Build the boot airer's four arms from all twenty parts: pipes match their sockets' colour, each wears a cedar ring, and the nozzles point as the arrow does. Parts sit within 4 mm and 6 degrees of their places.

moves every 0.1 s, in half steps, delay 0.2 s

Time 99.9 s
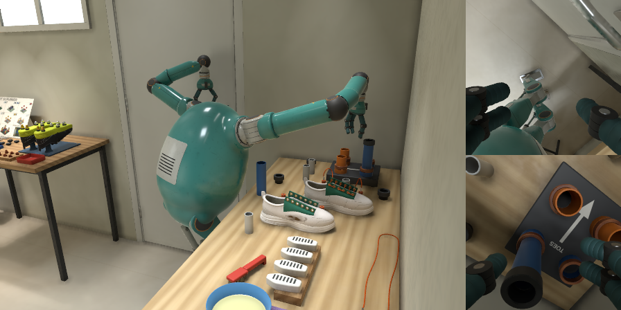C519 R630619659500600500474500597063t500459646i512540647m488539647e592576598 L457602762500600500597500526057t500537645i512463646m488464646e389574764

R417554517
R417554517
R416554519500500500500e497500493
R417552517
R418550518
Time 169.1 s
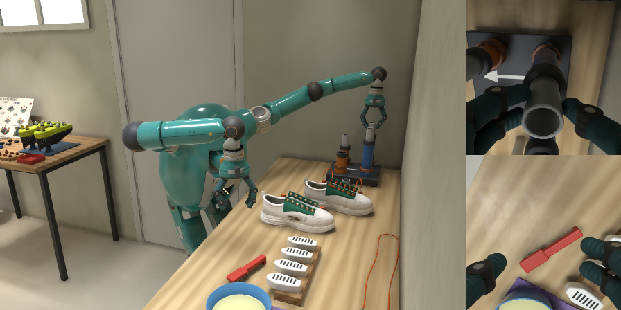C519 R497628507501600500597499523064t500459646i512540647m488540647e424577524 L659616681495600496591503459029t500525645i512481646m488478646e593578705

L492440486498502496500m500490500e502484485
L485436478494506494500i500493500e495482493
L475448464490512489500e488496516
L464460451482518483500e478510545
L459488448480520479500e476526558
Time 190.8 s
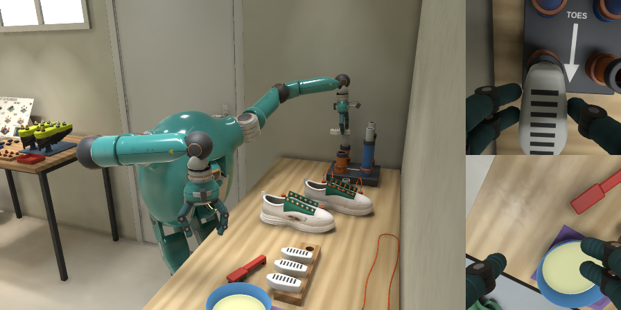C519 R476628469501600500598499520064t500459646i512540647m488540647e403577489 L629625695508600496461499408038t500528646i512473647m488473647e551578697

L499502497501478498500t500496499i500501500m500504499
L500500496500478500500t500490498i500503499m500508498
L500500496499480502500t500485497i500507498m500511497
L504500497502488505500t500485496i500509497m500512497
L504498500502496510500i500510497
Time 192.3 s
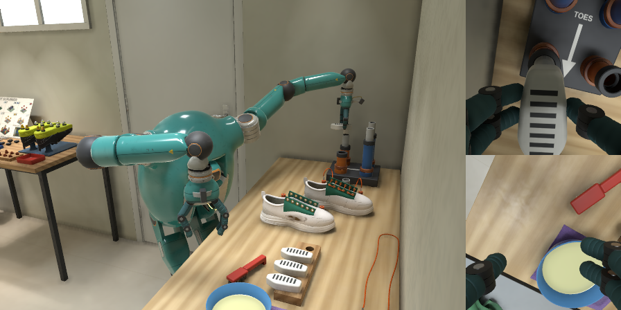C519 R476628469501600500598499520064t500459646i512540647m488540647e403577489 L629618694500600500477500403034t500526645i512476647m488474647e556574691

L488488509500522500500
L488494509500514500500
L493498505500508500500
hold
hold
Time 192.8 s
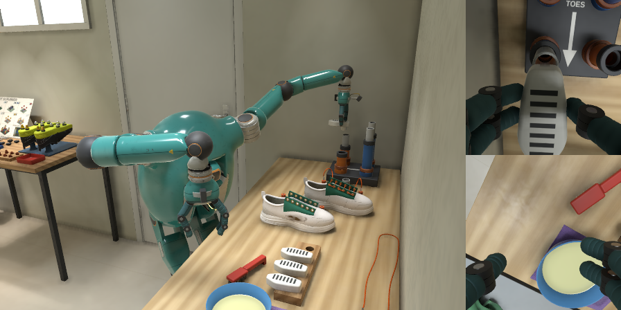C519 R476628469501600500598499520064t500459646i512540647m488540647e404577489 L627614696500600500461500408034t500526645i512476647m488474647e555574692

L506506497501500498500
L511510492502500496500
L511512492504500497500
L510514494504500497500
L506518497
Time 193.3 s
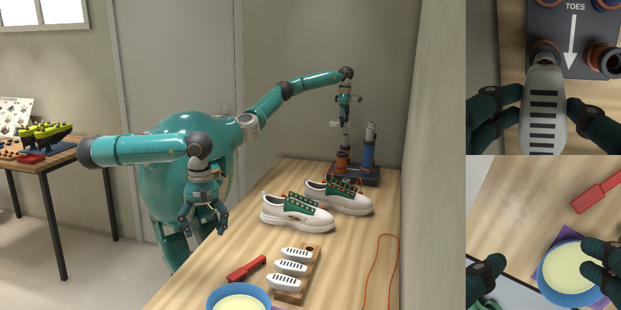C519 R476628469501600500598499520064t500459646i512540647m488540647e403577489 L628616695501600501460501408034t500526645i512476647m488474647e555574692

L501522498
L499522502499500497500
L499522502
L497520501497500496500
L498516499495500493500
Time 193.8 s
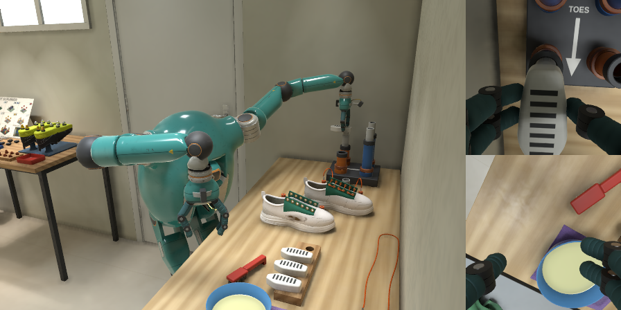C519 R476628469501600500598499520064t500459646i512540647m488540647e403577489 L629621694503600502460503408034t500526645i512476647m488474647e554575693

L497510501497500494500
hold
L500502500499500497500
hold
hold
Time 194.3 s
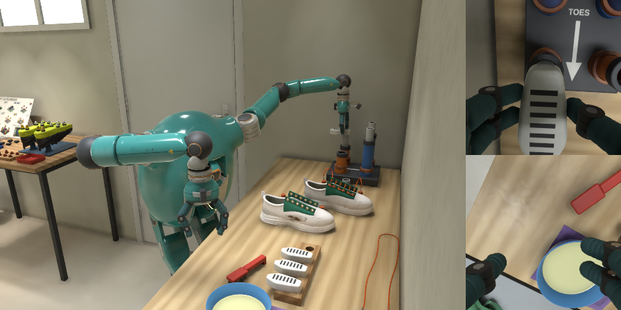C519 R476628469501600500598499520064t500459646i512540647m488540647e403577489 L629625694507600500460503408034t500526645i512476647m488474647e551576696

hold
Lt500493499i500505499m500506499
Lt500501500i500501500m500501500
Lt500502500i500498500m500498500
Lt500502500i500497500m500497500
Lt500503500i500496500m500496500
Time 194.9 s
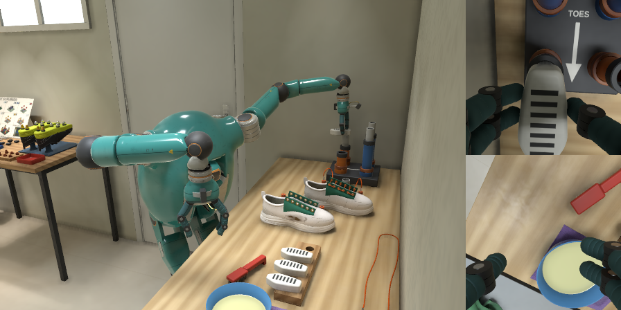C519 R476628469501600500598499520064t500459646i512540647m488540647e403577489 L629625694508600499460502408036t500528646i512476647m488473647e550577696

Lt500507500i500491500m500493500
Lt500507500i500491500m500493500
Lt500506500
Lm500497499
hold
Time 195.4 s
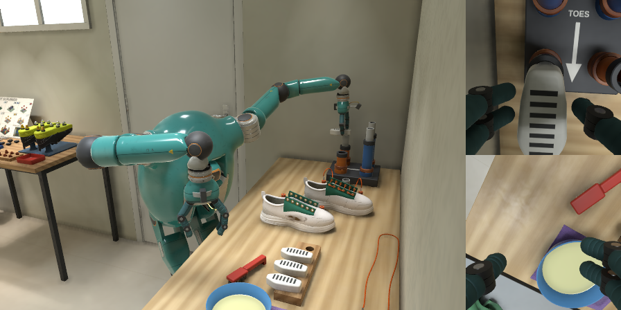C519 R476628469501600500598499520064t500459646i512540647m488540647e403577489 L629625694508600499460502408051t500534646i512467647m488466647e550577696

hold
hold
L501474498
L499448493e506492492
L493440467501494503500
L488444437501486503500
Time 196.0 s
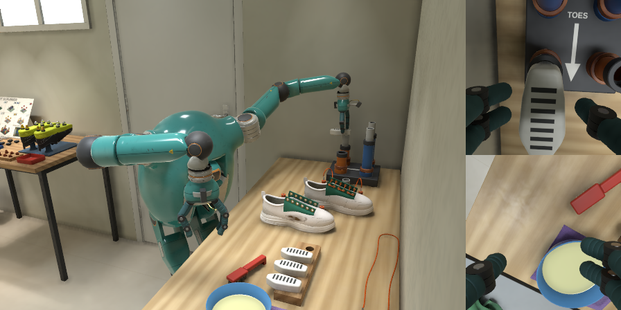C519 R476628469501600500598499520064t500459646i512540647m488540647e403577489 L629621694508600499460502408055t500536646i512465647m488464646e551576696

L485472415501482503500
L482502402501478503500
L482528402498478504500
L482544406498480504500e512508495
L484556412498482504500
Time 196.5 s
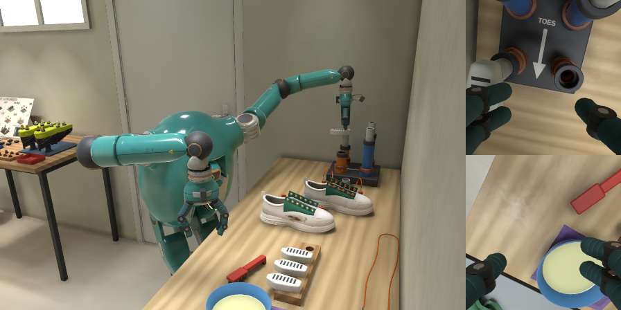C519 R476628469501600500598499520064t500459646i512540647m488540647e404577489 L625613673506600501474503403055t500536646i512465647m488464646e552572693

L485562415498482504500
L484566416498482504500
L485564417499482502500
L485564417499482502500
L485564417498482504500
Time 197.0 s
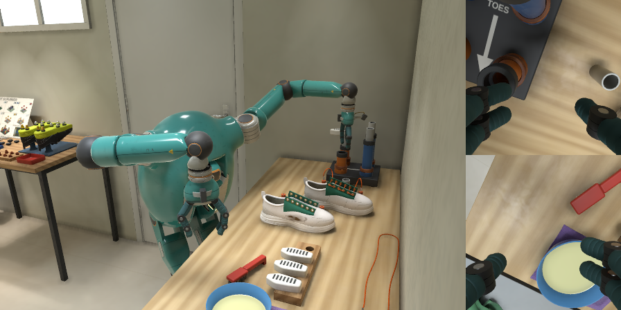C519 R476628469501600500598499520064t500459646i512540647m488540647e403578489 L621629649503600501491501400055t500536646i512465647m488464646e556573690

L484562419498482504500
L486558424499484502500
L488548437499486502500
L492534455497490501500
L496518478
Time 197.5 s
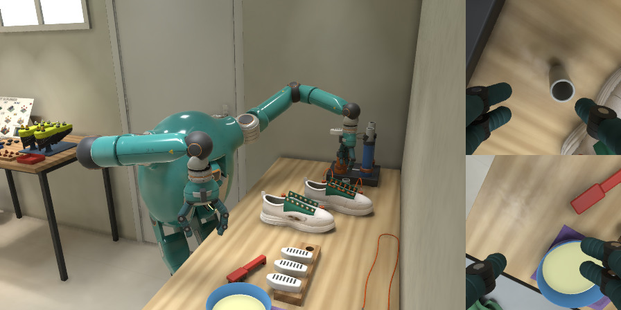C519 R476628469501600500598499520064t500459646i512540647m488540647e404578488 L617646627500600501507501400055t500537646i512465647m488464646e566574682

L498506495
L500500500500500500500
hold
L500502500t500496500i500504500m500504500
L499516502t500495500i500505500m500505500
L500532504t500495500i500505500
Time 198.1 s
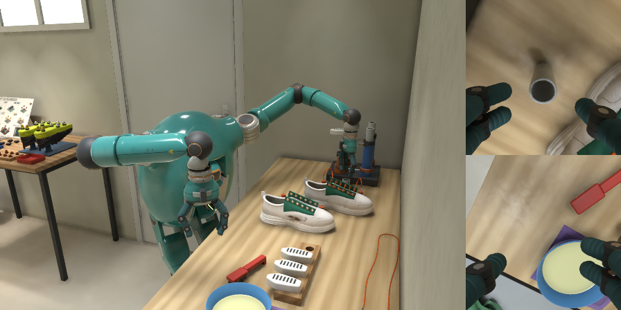C519 R476628469501600500598499520064t500459646i512540647m488540647e403578489 L616649623500600500511500401055t500536646i512465647m488464646e569575679

L500542504t500495500i500505500m500505500
L499542502t500498500i500501500m500501500
L498540499t500494499i500505499m500504500e509510496
L498532499t500498500i500502500m500501500
L500518500t500493498i500506499m500505499
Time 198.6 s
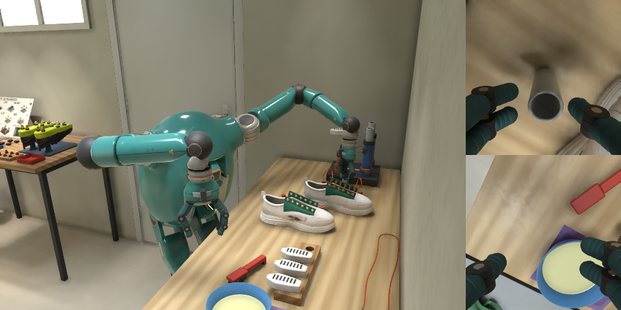C519 R476628469501600500598499520064t500459646i512540647m488540647e403578489 L616659623500600501511501401043t500530646i512471647m488470646e570576677

Lt500501500i500499500m500501500
Li500499500
hold
Lt500497500i500504500m500503500
L500500500500498500500t500496500m500504500
Lm500504500
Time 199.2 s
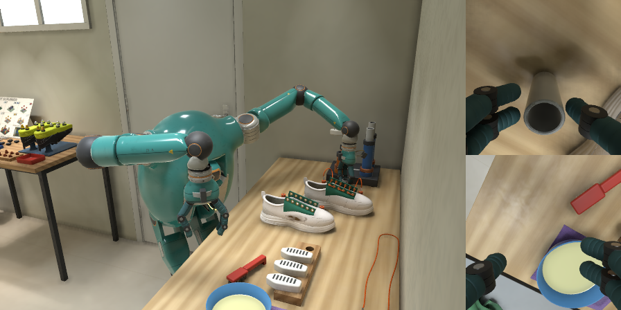C519 R476628469501600500598499520064t500459646i512540647m488540647e403577489 L616662623500600501510500401039t500528645i512473646m488472646e571577677

Lt500496500i500504500m500504500
Lt500496500i500504500m500504500
Li500504500m500504500
Lt500496500i500504500m500504500
Lt500501500i500501500m500499500
L500496500t500496499i500502499m500503499
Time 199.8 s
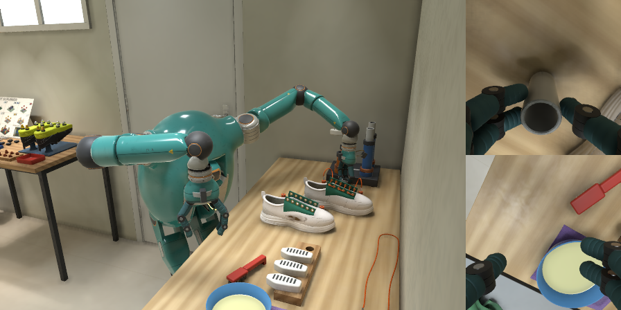C519 R476628469501600500598499520064t500459646i512540647m488540647e403577489 L616662623500600501511500401026t500522645i512480646m488478647e571577677

L500478504t500491497i500506498m500507498
L502456513500502500500t500488496i500507498m500508498
L505438530t500492497i500505498m500506498
L506428548t500492497i500506498m500507498
L508424561
L509424564m500508498e464496533
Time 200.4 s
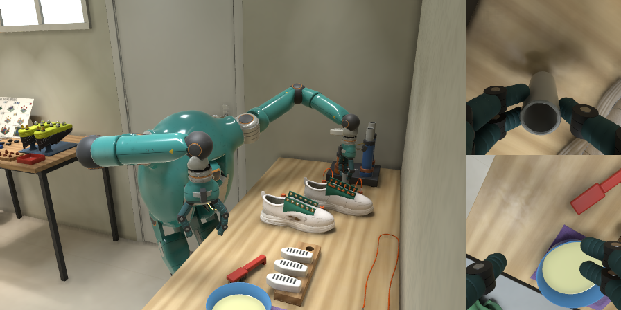C519 R476628469501600500598499520064t500459646i512540647m488540647e403577489 L616654627500600500510500401024t500520645i512480646m488479646e568575680

L509424564t500491498i500507499
L507424563t500491497i500507498
L507426567t500490497i500508498m500509498
L508434570m500509497
L511452576t500489496e480500516
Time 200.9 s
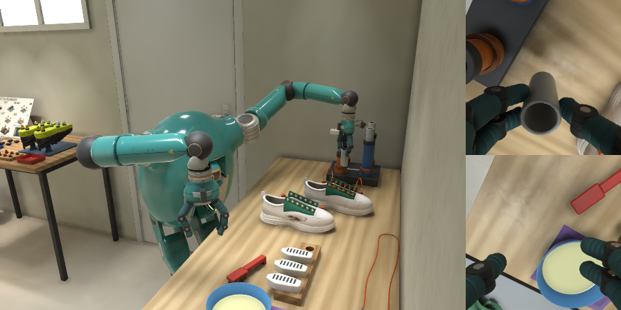C519 R476628469501600500598499520064t500459646i512540647m488540647e403577489 L618633644500600500511500401024t500520645i512481646m488479646e558573689

L511470581
L508488566i500508497m500509497
L505500546t500488496
L503502524i500509497m500510497
hold
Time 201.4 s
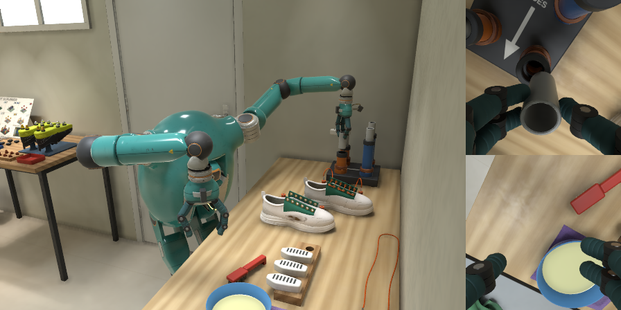C519 R476628469501600500598499520064t500459646i512540647m488540647e403577489 L620621664499600500511500401023t500520645i512481646m488479646e552572693

hold
hold
L503514495502500501500
L506528492504500502500
L506530494
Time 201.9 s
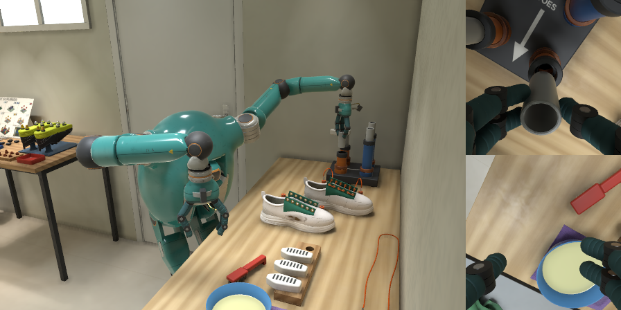C519 R476628469501600500598499520064t500459646i512540647m488540647e403577489 L621622667500600500511500401023t500520645i512481646m488479646e552572693

L502526496
L500524500
L499524502
L500524500
L500524500e501510503
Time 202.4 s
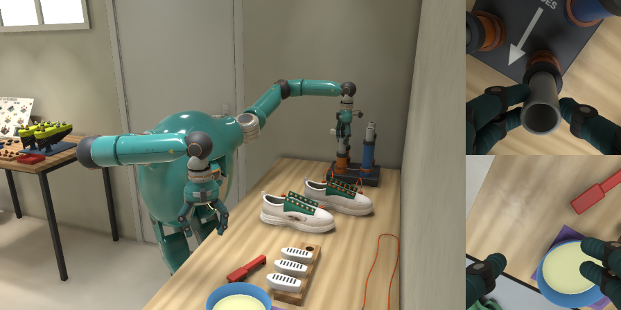C519 R476628469501600500598499520064t500459646i512540647m488540647e403577489 L622630666499600502511502401023t500520645i512481646m488479646e553572693

L500514500
hold
L500504500
hold
Lt500491497i500506498m500507498
Lt500497499i500502499m500503499
L500504500500498500500t500501500i500499500m500499500
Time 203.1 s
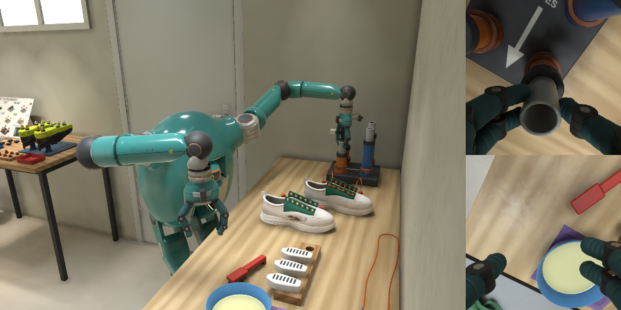C519 R476628469501600500598499520064t500459646i512540647m488540647e403578489 L622633666499600502511502401023t500520645i512481646m488479646e553574693

Lt500502500i500498500m500498500
Lt500503500i500497500m500497500
L500502500499502502500t500504500i500496500m500496500
L500496500t500513500i500487500m500488500
L500472500t500513500i500487500
L497448496m500491500
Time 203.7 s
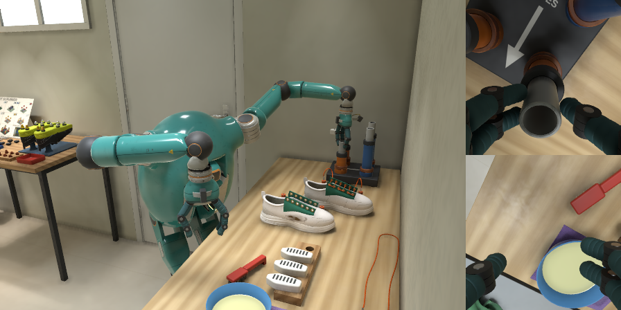C519 R476628469501600500598499520064t500459646i512540647m488540647e404578488 L622634666498600502511502401030t500524645i512478646m488476646e553574693

L489434478501502498500t500505500i500495500
L480432453501504498500
L468458428500506500500e510498494
L460490410501508503500e515504492
L459506403499508502500e518502487
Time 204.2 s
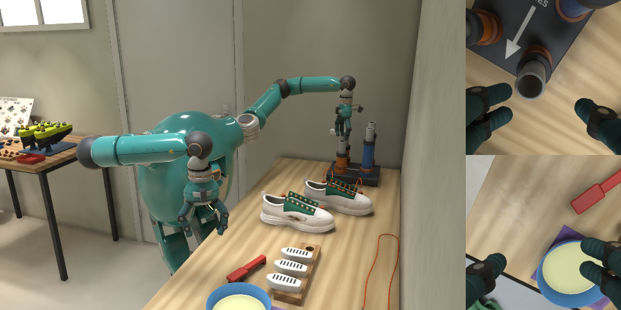C519 R476628469501600500598499520064t500459646i512540647m488540647e404578489 L619620661500600501509502400054t500536645i512465646m488465646e553571692

L457512402500508500500e520502484
L455514401500508500500e527502480
L456516404499508502500e532504474
L458518405497508501500e538506468
L457518402497510501500
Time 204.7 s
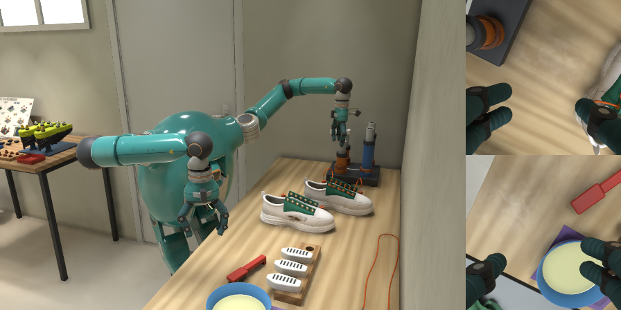C519 R476628469501600500598499520064t500459646i512540647m488540647e403577489 L608620635499600502502502400055t500537645i512465646m488465646e558572688

L457514402498510499500
L456516404500508500500
L459516403499508502500
L459516403499508502500
L458516405498508499500
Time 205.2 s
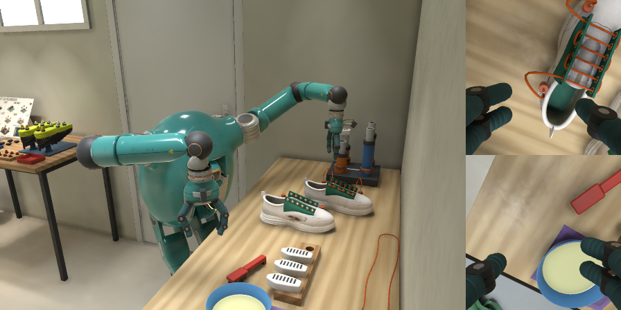C519 R476628469501600500598499520064t500459646i512540647m488540647e404577489 L596625608500600502493502400055t500537645i512465646m488465646e570574677

L456516404498508499500
L457516402499508502500
L457516402499508502500e536522404
L459516403498510499500e526516405
L459514403498510499500
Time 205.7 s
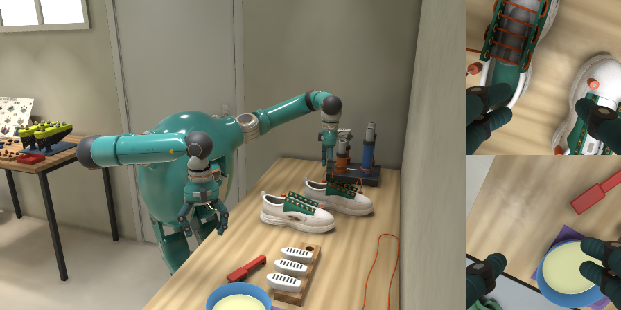C519 R476628469501600500598499520064t500459646i512540647m488540647e404577489 L585628584500600502486502401055t500537645i512465646m488465646e584581654

L458516405500508500500
L457516402497508501500
L457516402497508501500
L457516402498508499500
L456520404498508499500
